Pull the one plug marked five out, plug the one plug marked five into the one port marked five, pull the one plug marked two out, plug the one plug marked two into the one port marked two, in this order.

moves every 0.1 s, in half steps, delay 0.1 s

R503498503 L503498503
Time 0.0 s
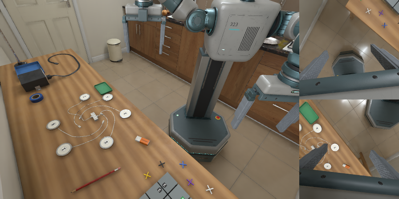C541 R494568406500600500600500492128e476490489 L583591323500600500400500508128e660534359

R502498501
R497498497
R489498491500498497500
R480500483501498496500e494504479
R470502474501496493500e492504472
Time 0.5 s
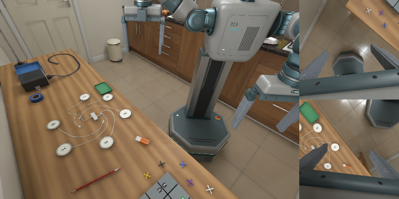C541 R493568405501600500600499492128e475491489 L583591323500600500400500508128e660534359

R456506465501496493500e492504467
R443508459499496492500e487508460
R431512454499496492500e485512456
R417518453498496490500e483514449
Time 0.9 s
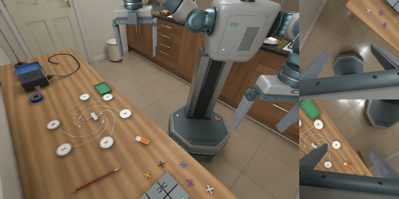C541 R486569400506600501600495494128e474492484 L583591323500600500400500508128e660534359

R404524452498494490500e483518446
R390530453497494492500e481522442
R378536458498494493500e481526439
R367540465497496495500e481530439
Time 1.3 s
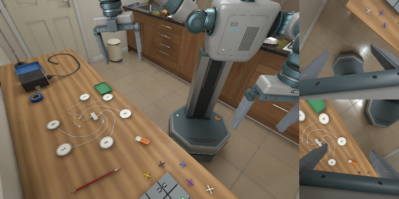C541 R471573392512599500599488497128e472494477 L583591323500600500400500508128e660534359

R358544476497496497500e480534441
R351548486494496500500e480538443
R347548498495494503500e482538445
R345548512495494506500e482540448
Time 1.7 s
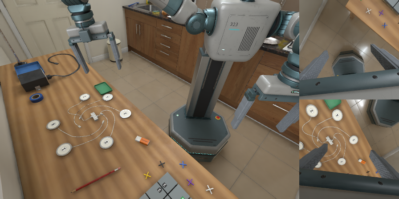C541 R449580387515599499599485500128e469499468 L583591323500600500400500508128e661534359

R347546522498494509500e483542449
R352544531498494511500e484542454
R360538541500494513500e485542459
R370532547498494514500e486538464
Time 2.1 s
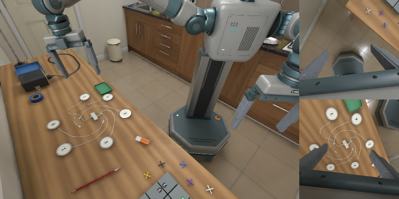C541 R425588389512599498599488504128e466505461 L583591323500600500400500508128e661534359

R382526549501494514500e490538468
R395520549501494514500e491534471
R410514547501494514500e491530474
R428510541502494513500e493526478
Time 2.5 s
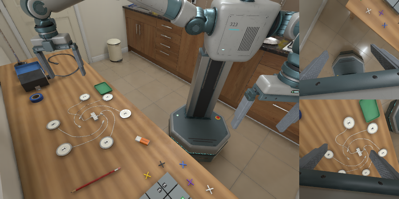C541 R407593396506600499600494507128e464511457 L583591323500600500400500508128e661534359

R444504534502496510500e496522480
R461502527502498507500e497518482
R477500517
R491498511
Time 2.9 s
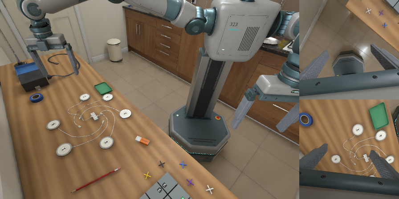C541 R397594401502600500600498509128e463514455 L583591323500600500400500508128e661534359

R498496506500500503500
hold
hold
hold
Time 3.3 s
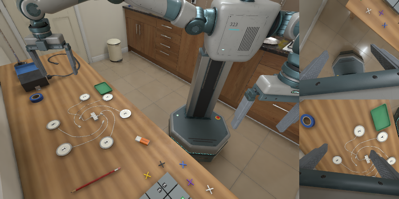C541 R396594402500600500600500509128e463514454 L583591323500600500400500508128e661534359

hold
hold
R507494504
R509494505
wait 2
R505496504
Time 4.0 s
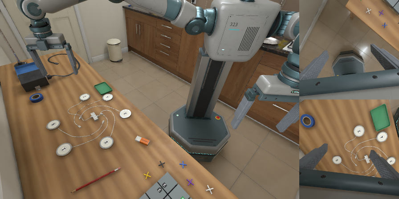C541 R397594402500600500600500509128e463514455 L583591323500600500400500508128e661534359

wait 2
R505500504 L503500503
R505508504e499518492 L503510503e492514501
R505522504e499532492 L503524503e492528501
R503540503e499550492 L502542501e492546501
R503556503e497562492 L502556501e492558501
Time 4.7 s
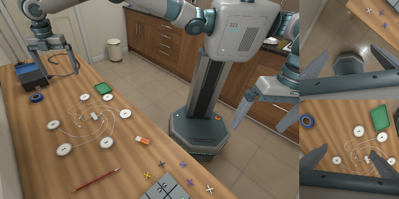C541 R397595402500600500600500509128e463515455 L583593323500600500400500508128e661535359

R503564503e497568492 L502564501e493564499
R503564503e498568493 L503564503e494566500
R504560501e498566493 L503560503e494564500
R506552502e499562492 L503554503e493560502
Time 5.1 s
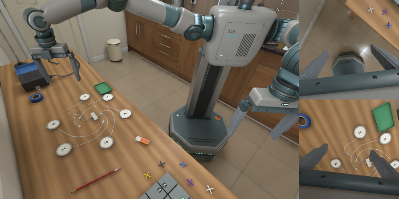C541 R397605402500600500600500509128e463524455 L583602323500600500400500508128e661544359

R506554502e499564492 L503556503e492560501
R503556503e499566492 L502558501e492562501
R503554503e499564492 L502554501e492560501
R503554503e499562492 L500554503e492558501
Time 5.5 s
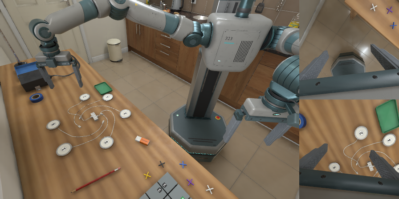C541 R397614402500600500600500509128e463533455 L583612323500600500400500508128e661553359

R503552503e499560492 L503552503e493556502
R503550503e499560492 L503552503e493556502
R503548503e499560492 L503550503e493556502
R503542503e501558493 L502544501e492552503
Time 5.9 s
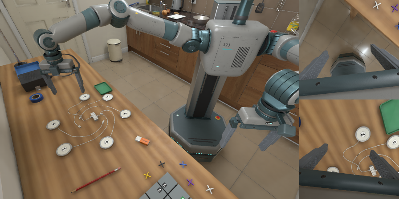C541 R397623402500600500600500509128e463541455 L583620323500600500400500508128e661562359

R503530503e502548491 L502530501e492542503
hold
hold
R505498504
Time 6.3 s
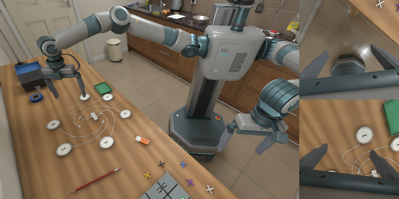C541 R397628402500600500600500509128e463548455 L583626323500600500400500508128e661569359

hold
hold
hold
L503500503
R511502509500500500460
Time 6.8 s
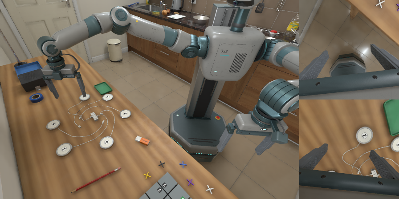C541 R397629402500600500600500509128e463549455 L583626323500600500400500508128e660569359

R523510525500500500460
R540520542500500500460e504474556
R556534564500500500486e512460576
R564542570
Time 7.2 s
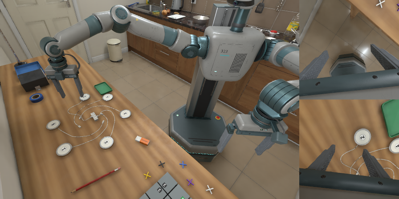C541 R399630405500600500600500509083e463547460 L583626323500600500400500508128e660569359

R553548558
R536546538
R518536518
R509524508
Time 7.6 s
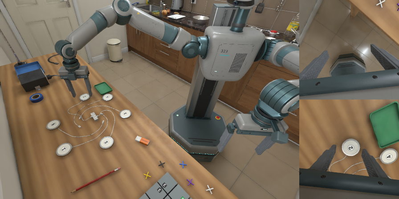C541 R407637414500600500600500509078e465541470 L583626323500600500400500508128e661569359

hold
hold
hold
R503498503500498500460
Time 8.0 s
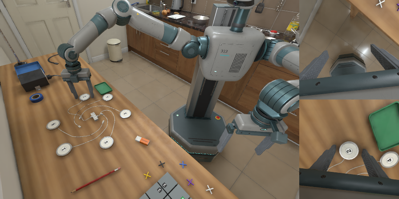C541 R408640414500600500600500509078e464542471 L583626323500600500400500508128e660569359

R502498501500498500460
R502498501500500500460
R502498501500500500490
R503498503500500500490
R503498503499500502490
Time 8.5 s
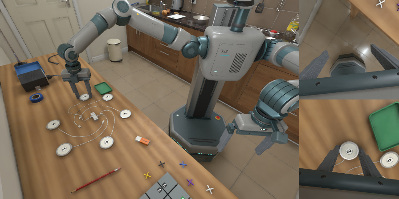C541 R408640414500600500600500509058e464543471 L583626323500600500400500508128e660569359

hold
hold
R502498501500500500500
hold
hold
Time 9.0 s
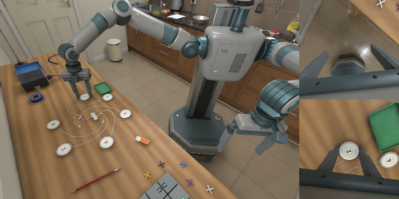C541 R408641415500600500600500509058e464542471 L583626323500600500400500508128e660569359

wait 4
R502498501
hold
hold
R502484501
R502466501
R503430500e512474495
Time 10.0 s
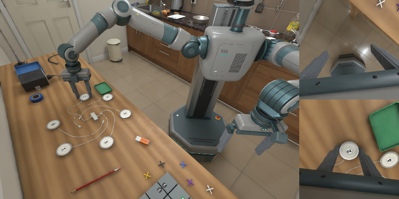C541 R407640414500600500600500509058e464543471 L583626323500600500400500508128e660569359

R510402498e520460496
R533394480e529446491
R560406464e533442486
R585446447e531448479
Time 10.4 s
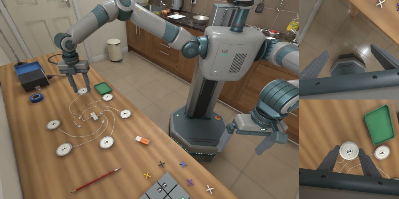C541 R410627413500600500600500509058e467537472 L583626323500600500400500508128e660569359

R597490439e523460473
R584544448e506490471
R560582464e489516472
R533594483e480534477
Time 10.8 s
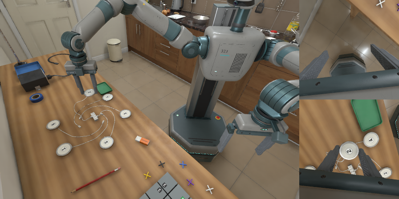C541 R423626404499600501600501510058e472529469 L583626323500600500400500508128e660569359

R516582493e479536485
R508558499e484530489
R504536501e488522490
R503518503
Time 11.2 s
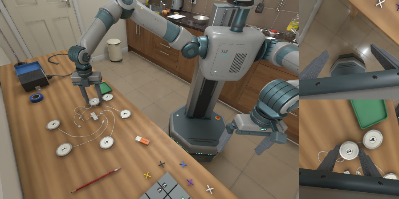C541 R425639402500600500600500509058e469533466 L583626323500600500400500508128e660569359

hold
hold
hold
R502500501500500500510
hold
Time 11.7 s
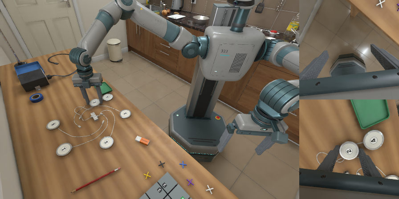C541 R425640403500600500600500509058e469534466 L583626323500600500400500508128e660569359

hold
hold
R503490503
R503476503
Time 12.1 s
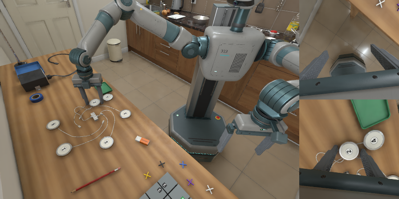C541 R425641402500600500600500509068e469534466 L583627323500600500400500508128e660569359

R504456498500490500500
R505434488500470500500
R508430478500442500500e502498501
R509442465500414500500e493514496
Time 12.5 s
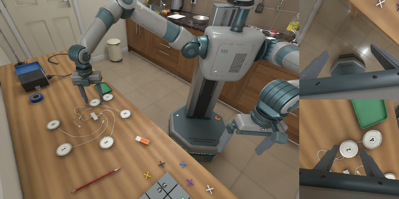C541 R426636402500600500599500514068e470533467 L583626323500600500400500508128e660569359

R511462459500394500500e485528490
R513478454500382500500e479540485
R513488451500378500500e479544482
R513492451500376500500e478546476
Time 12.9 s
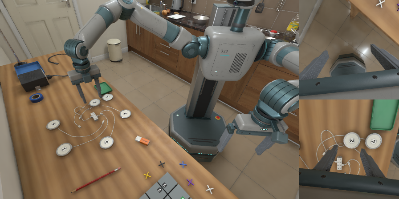C541 R427628396500600500580500560068e468535466 L583626323500600500400500508128e660569359

R513496451500376500500e481544470
R513496451498376499500e483542467
R513498451498376499500e486538464
R513498451498376499500e488536461
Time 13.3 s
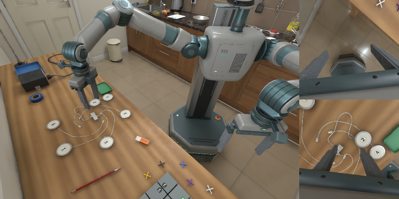C541 R429628388500600501525499597068e465542463 L583626323500600500400500508128e660569359

R512502452497380500500e491530461
R512506458497390500500
R510510467497412500500
R508516478500442500500
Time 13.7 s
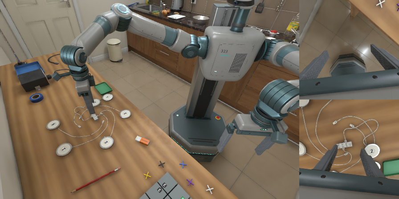C541 R431628380500600501462500592068e464546458 L583626323500600500400500508128e660569359

R505518488500468500500
hold
hold
hold
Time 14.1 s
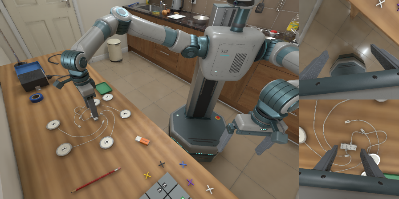C541 R431631377500600501439499579068e463549455 L583626323500600500400500508128e660569359

R503498503
hold
hold
R503512503499500502495
R504526501499500502493
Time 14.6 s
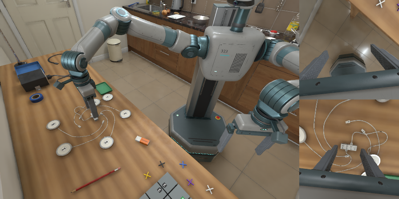C541 R431632377500600500439500579067e463549455 L583626323500600500400500508128e660569359

R504540501
R504542501
R504536501
R503526503
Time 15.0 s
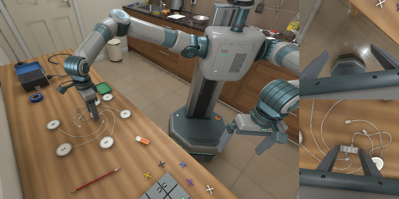C541 R432638377500600500439500579061e462551455 L583626323500600500400500508128e660569359

hold
hold
R503500503
R503498503500500500460
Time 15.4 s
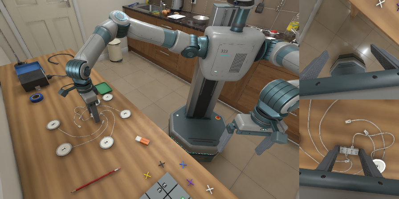C541 R432640377500600500439500579061e462553455 L583626323500600500400500508128e660569359

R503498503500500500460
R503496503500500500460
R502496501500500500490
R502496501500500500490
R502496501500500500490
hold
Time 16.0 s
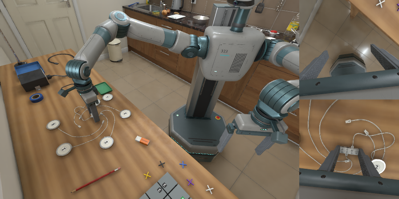C541 R432641377500600500439500579054e462553455 L583626323500600500400500508128e660569359

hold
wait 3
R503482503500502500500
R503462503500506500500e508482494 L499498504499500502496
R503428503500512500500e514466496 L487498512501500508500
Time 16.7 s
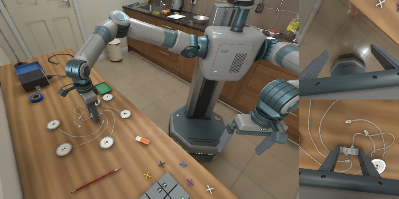C541 R432640377500600500439500579054e462553455 L583626323500600500400500508128e660569359

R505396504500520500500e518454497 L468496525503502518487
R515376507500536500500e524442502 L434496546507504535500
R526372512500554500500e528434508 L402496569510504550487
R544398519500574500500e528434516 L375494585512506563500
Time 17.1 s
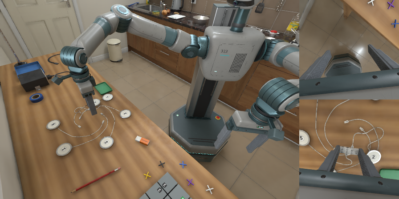C541 R432625377500600500450500586055e464546456 L577626327489599502401489509100e662571358

R559428524500590500500e527436523 L362492593512506569487
R569462530501600498500e528442526 L356488598513506574500
R573484531501604498500 L353484601514506575487
R576496531501606498500 L355482602515506578500
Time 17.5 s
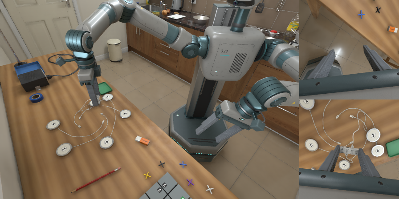C541 R441614380500600499495501600054e468536460 L556626341456589508411455510074e666581357

R578502532501608498500e534444519 L355480602515506578487
R579506531501608498500e539438513 L358478602515506578500
R579508531500608500500e547434506 L360476602515506578487
R578508532500608500500e548434502 L360474602513506577500
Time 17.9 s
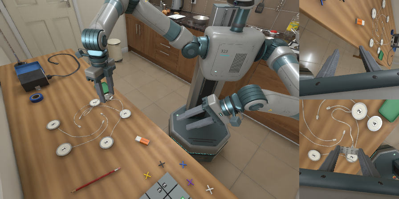C541 R452615385500600500550500587054e474527465 L533624356425564516436423509048e665600357

R578508532500608500500e538452508 L362474600513506577488
R578508532501608498500e521472518 L360474602513506577500
R573508531501602498500e509488523 L367476594513506571500e405644587
R554506523501574498500e501498517 L400482570510504553500e429584558
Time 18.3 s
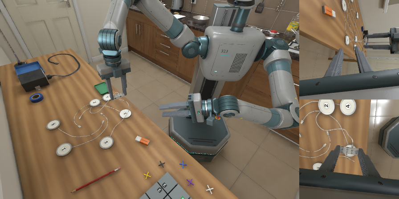C541 R464617390500600500589501545054e480518467 L511620371407529523472404504035e656622364

R532502515500544500500 Le466514518
L479492516e499460483
Le512434468
R504496501 Le510426467
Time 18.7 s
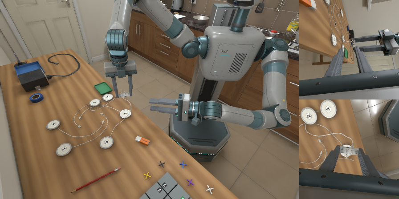C541 R469617392500600500598500521054e481517470 L501618378404511525489401501035e649630370

Le509428471
Le504436477
Le503442481
Le499450486
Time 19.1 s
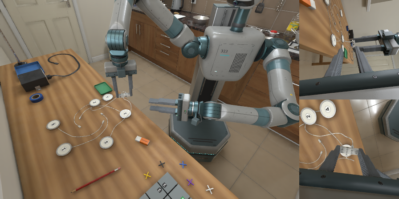C541 R469617392500600500598500521054e481517470 L501619378404510525490401501035e651618365

Le501460490
Le497464492
Le495466493
hold
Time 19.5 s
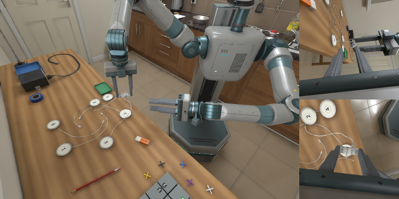C541 R469617392500600500598500521054e481517470 L501619378404510525490401501035e651611362

R507498504500506500500 L488498508500500503493e483492504
R522500511500528500500e497502503 L447494528501500514500e442556534
R535502514500546500500e499500507 L406492546503502521500
R537504516500550500500e492508512 L386492550504502520500
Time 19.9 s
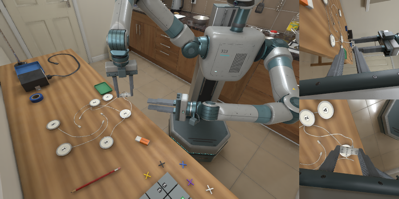C541 R471617392500600500599500514054e481516470 L497618379403507525493400501028e649609363

R529502512498540499500e488514511 L391494541502500513500
Re488514508 L414494529
R512498505 L436496522
R506496502500504500500 L459496515
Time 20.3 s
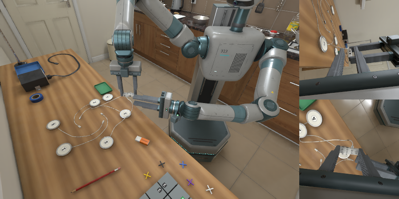C541 R475618394500600500600500494054e481517472 L480618385403500526500400500028e632620373

L474496509e467496520
Le481492510
L495498503
R503498503
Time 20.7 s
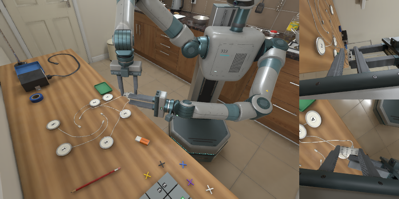C541 R475618394500600500600500492054e480517473 L476618386403500525500400500028e626620377

hold
hold
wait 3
L505494504
hold
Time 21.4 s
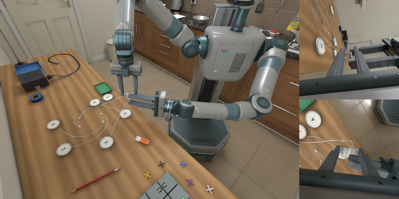C541 R475618394500600500600500492054e480517473 L475618386403500525500400500028e626620377

hold
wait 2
R504496501
R507496498
R512496495
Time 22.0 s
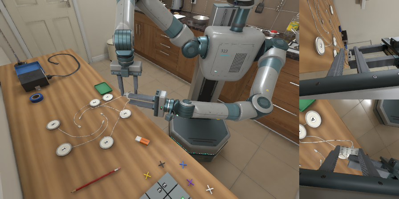C541 R475618394500600500600500492054e480517473 L476617387403500525500400500028e626619377

R516496493
R519496493
R519496493
R516496493
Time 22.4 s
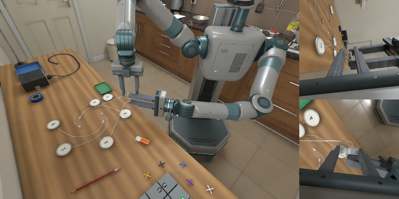C541 R477618393500600500600500492054e481517471 L476617387403500525500400500028e626619376

R514498496
hold
hold
hold
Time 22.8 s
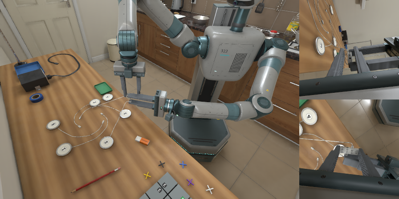C541 R479618392500600500600500492054e481516470 L476617387403500525500400500028e626619376

L503496503500500500472
hold
hold
hold
